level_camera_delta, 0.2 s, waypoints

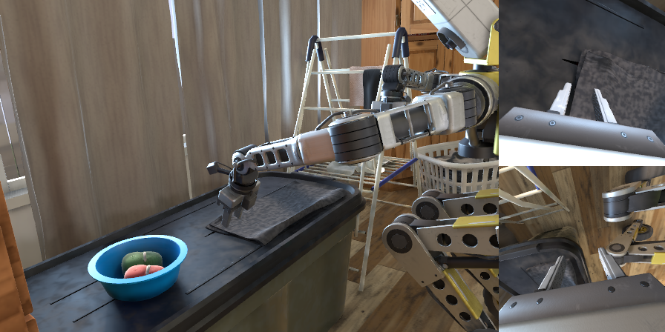R 433 312 1296, -13 98 -16, 76 0 -65, 61. L -77 429 998, -28 87 40, 63 -15 76, 40. Camera 917, -2 28 96, 100 7 0

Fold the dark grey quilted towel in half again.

R500500500 L488538510500497500500
